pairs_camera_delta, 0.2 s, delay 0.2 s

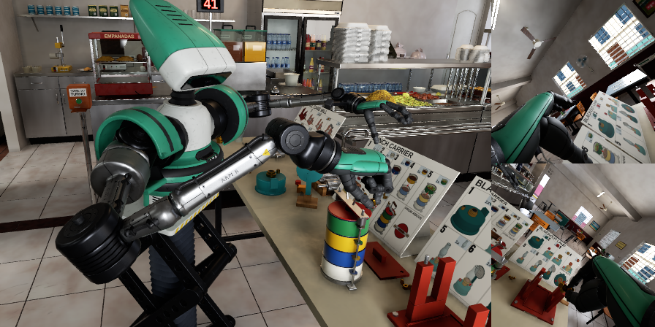R 230 66 667, 39 83 40, 89 -45 5, 0, tips 15 39 124, 16 54 125, 6 44 68, -10 41 60, -21 40 55. L 446 -101 1138, 41 87 -27, -46 45 76, 96, tips 15 12 123, 21 -106 124, 4 -106 125, -13 -107 122, -28 -104 102. Base. Camera 646, 2 -94 -35

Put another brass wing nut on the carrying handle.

R: position x=-2 y=-1 z=+0 rotation rx=+0.0 ry=+0.0 rz=-0.1 thumb thumb_x=+1 thumb_y=+4 thumb_z=-1 index index_x=+1 index_y=-4 index_z=-1 middle middle_x=+0 middle_y=+0 middle_z=+0 ring ring_x=+0 ring_y=+0 ring_z=+0 little little_x=+0 little_y=+0 little_z=+0 | L: position x=-2 y=-2 z=-1 rotation rx=+0.0 ry=+0.0 rz=-0.2 thumb thumb_x=+0 thumb_y=+0 thumb_z=+0 middle middle_x=+0 middle_y=+0 middle_z=+0 | base forward=+51 left=-56 turn_left=-12.2
